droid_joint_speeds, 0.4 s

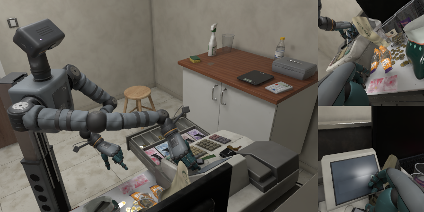R joints 86 -1 -105 35 -136 76 -36, 692 -130 230, 62 2 -79, 11 -99 6, 32, tips 7 23 123, 21 78 125, 4 62 125, -10 41 66, -22 39 60. L joints 36 27 -100 122 -28 -83 86, 327 -34 77, 35 -12 -93, -88 31 -37, 72, tips 15 12 123, 15 -105 124, 6 -43 75, -10 -40 66, -21 -39 59. Torso joints 761. Camera 696 -899 922, -15 85 -50, 99 15 -4

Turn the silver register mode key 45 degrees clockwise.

[0.05, 0.16, -0.08, 0.36, -0.07, 0.08, 0.04, 0.67, 0.000, 0.000, 0.000, 0.000, 0.000, 0.000, 0.000, 0.000, 0.000, 0.000, 0.000, 0.000, 0.000, 0.000, 0.000, 0.00, 0.00, 0.00, 0.00, 0.00, 0.00, 0.00, 0.25, 0.000, 0.000, 0.000, 0.000, 0.000, 0.000, 0.000, 0.000, 0.000, 0.000, 0.000, 0.000, 0.000, 0.000, 0.000, 0.000]
